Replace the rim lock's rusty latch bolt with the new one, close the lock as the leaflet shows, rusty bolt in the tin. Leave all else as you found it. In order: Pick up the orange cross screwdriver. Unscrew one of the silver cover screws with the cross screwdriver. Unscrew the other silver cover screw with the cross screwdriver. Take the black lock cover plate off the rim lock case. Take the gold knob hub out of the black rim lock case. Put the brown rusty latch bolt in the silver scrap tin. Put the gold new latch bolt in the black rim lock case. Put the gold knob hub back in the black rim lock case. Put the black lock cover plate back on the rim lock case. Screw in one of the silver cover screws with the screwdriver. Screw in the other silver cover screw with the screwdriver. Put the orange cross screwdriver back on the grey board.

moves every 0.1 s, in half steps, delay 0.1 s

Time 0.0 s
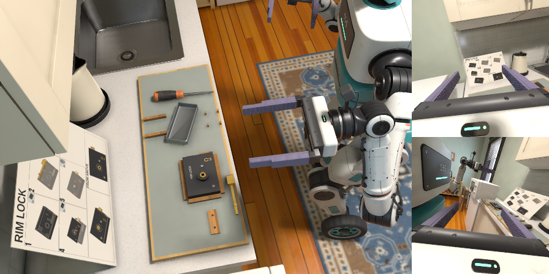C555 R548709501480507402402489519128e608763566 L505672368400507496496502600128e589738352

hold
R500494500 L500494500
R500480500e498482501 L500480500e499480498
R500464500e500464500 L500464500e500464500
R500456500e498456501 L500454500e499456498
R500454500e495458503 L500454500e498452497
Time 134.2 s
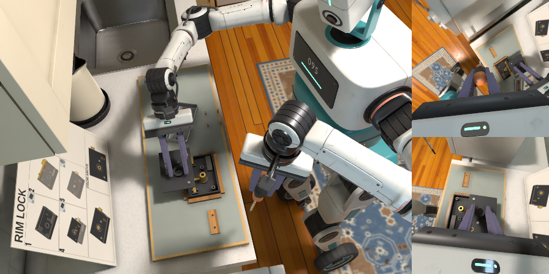C555 R464735382507584446401499485031e476693491 L512694348484598508405483527028e584644302

R557520503
R529512502
hold
hold
hold
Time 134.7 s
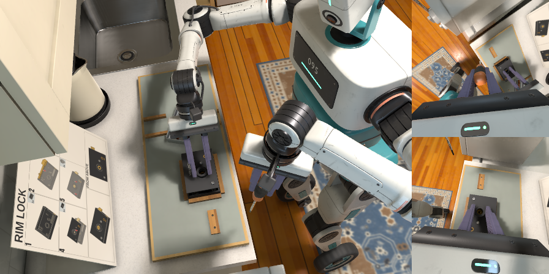C555 R475738383508584446401500485031e476695493 L512694348484598508405483527028e584644302

R500500500
R500504500
R500508500
R500510500
hold
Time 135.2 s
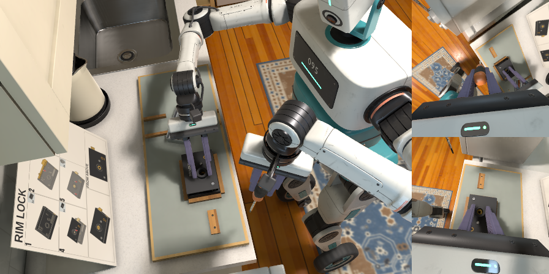C555 R475740382508584446401500485031e476696493 L512694348484598508405483527028e584644302

hold
hold
R500504500
R500512500
R501514502
R501510502
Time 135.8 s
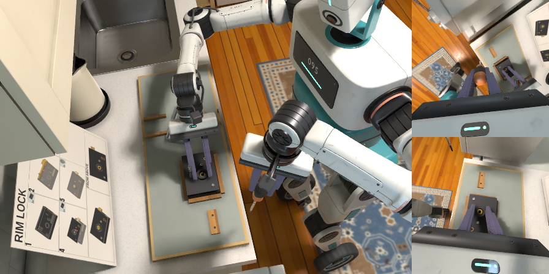C555 R475742382508584446401500485031e477697493 L512694348484598508405483527028e584644302

R500506500
hold
hold
R500502500500500500521
hold
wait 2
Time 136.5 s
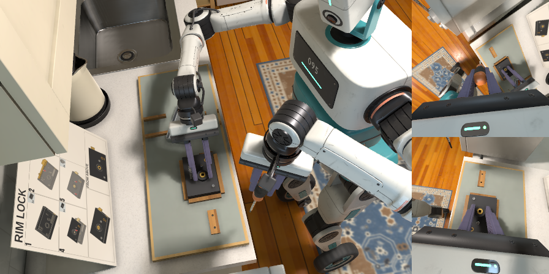C555 R475743382508584446401500485037e477697493 L512694348484598508405483527028e584644302

R500500500
hold
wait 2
R500488504
R499478510500500500507 L497500504500498500500
R498476522496506500500 L482502517499490498500
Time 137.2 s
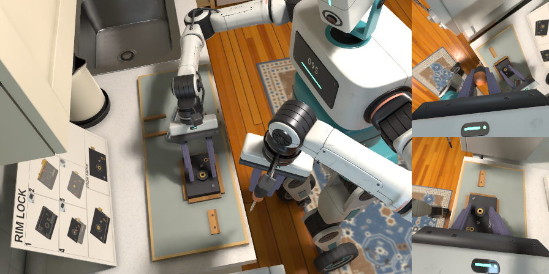C555 R475741383508584446401500485052e477696494 L512694348484598508405483527028e584643302

R501480534491514500519 L464506534499482494500
R501492547487522501500 L457510545499478494500
R503502554484528500528e528508585 L455510546499476494500
R504504553481530499500e535506590 L456508543499476494500
R505504550484528500506e538510584 L454508544500476496500
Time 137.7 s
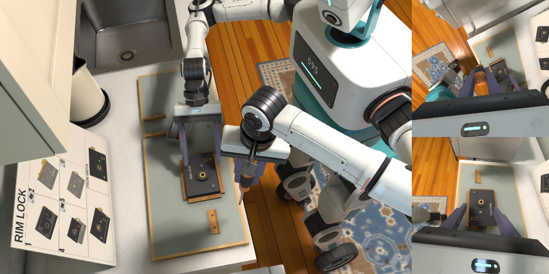C555 R475739395496577436400499504084e483698514 L502697358489599504401489509028e567635312

R505504541487522501500 L454510544500474496500
R502502529490514499500 L455510546501474493500
R502502515495506498500 L455510546501476493500e445484554
R500502504500502500500 L456510543500476496500
L459512541498476497500
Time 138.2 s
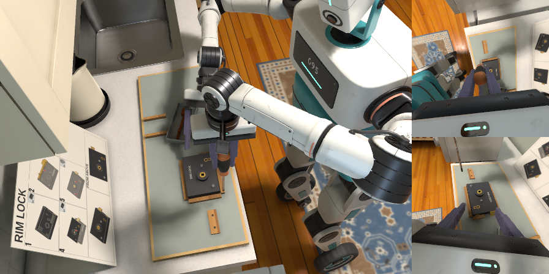C555 R476739403486570430402500519090e488699524 L489699370496600502401496485028e551631326

L463516537500478496500
L476522523500482496500
L491524508499486498500
L498514501
hold
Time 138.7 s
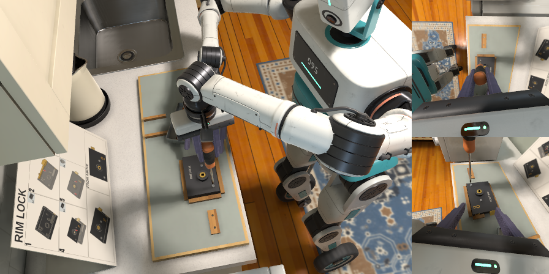C555 R476739403486571431402500519090e488699524 L482705377499600500405499468028e544632333

hold
hold
L500506500
L498512501
L498514501
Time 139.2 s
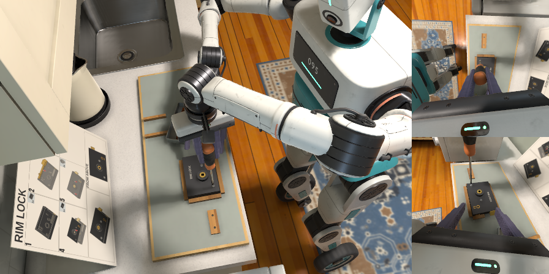C555 R476739403486571431402500519090e488699524 L482706377499600500405499468028e543632333

L498512501
hold
L499506498500500500500
hold
hold
L500506500500544500500
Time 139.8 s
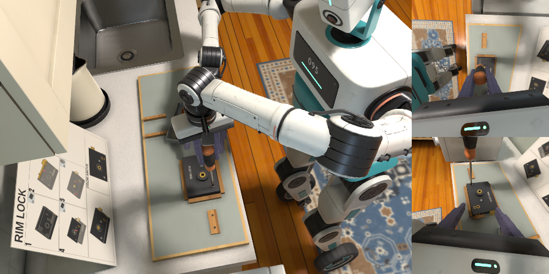C555 R476739403486571431402500519090e488699524 L482707377500600501405500468028e543633333

L500506500500588500500
L499506498500604500500
L499506498500606500500
L497506499500606500500
L497506499500606500500
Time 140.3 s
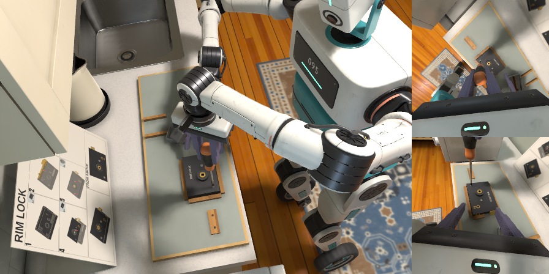C555 R476739403486571431402500519090e488699524 L482707377500600500418500557028e540639329

L499506498500606500500e492520491
L500506500500604500500
L500506500500604500500
L497506499500606500500
L497506499502606499500
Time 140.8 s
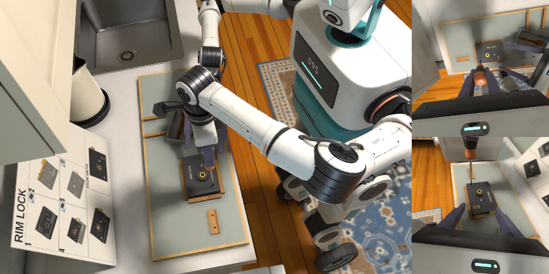C555 R476739403486571431402500519090e488699524 L482707377501600499503501600028e537645328

L499506498503606501500e497518490
L500506500503606501500
L498506501500606500500
L498506501500606500500
L498506501502606499500
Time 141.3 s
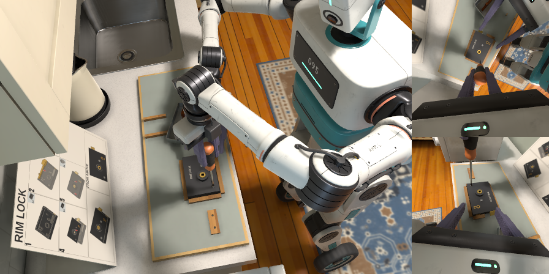C555 R476739403486571431402500519090e488699524 L482707377501600499586500551028e536650326

L498506501502606499500
L498506501502604499500e499514494
L500506500502604499500
L500506500502606499500
L500506500502606499500
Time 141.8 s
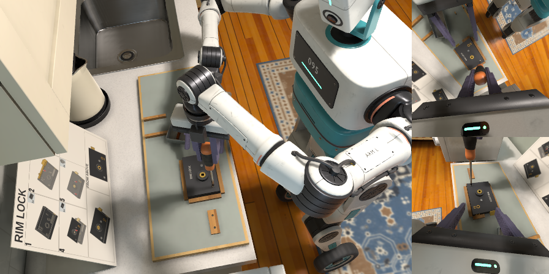C555 R476739403486571431402500519090e488699524 L482707377500600499589500455028e534654326

L498506501502606499500
L498506501502606499500
L501504502500598500500
L501496502500562500500
L500488500502514499500
